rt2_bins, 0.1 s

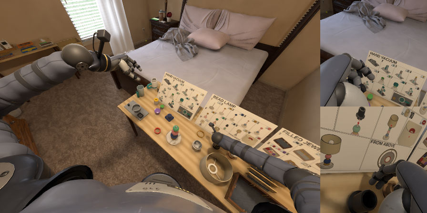R 452 -371 67, 0 0 -100, 34 -94 0, 53, tips 15 12 124, 24 80 125, 6 81 125, -10 40 66, -21 39 60. L 516 175 566, 13 -68 -72, -98 -18 -1, 37, tips 15 -11 124, 15 -82 125, 6 -43 74, -10 -40 66, -21 -40 59. Base. Camera 124 12 857, 60 10 -79, 16 -99 0

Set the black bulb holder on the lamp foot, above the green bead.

0 128 128 124 128 128 128 114 128 128 128 128 128 128 128 128 128 128 128 128 128 128 128 128 128 128 128 128 128 158 128 128 128 128 128 128 128 128 128 128 128 128 128 128 128 128 128 128
